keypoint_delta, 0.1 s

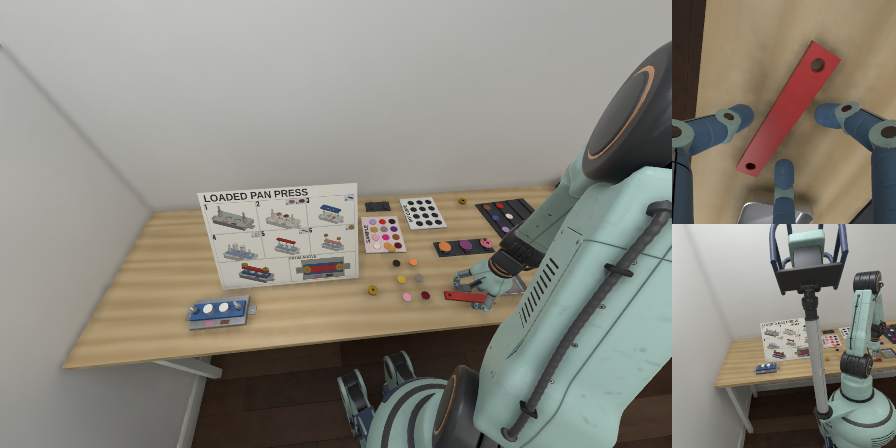R 398 632 268, 1 100 1, 10 -1 99, 56, tips 0 -36 146, 31 18 147, -31 18 147. Base. Camera 659, 0 77 64, 100 0 0

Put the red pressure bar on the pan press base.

R499512500500499495501499504t500500500i500500500m500500500 B500500500
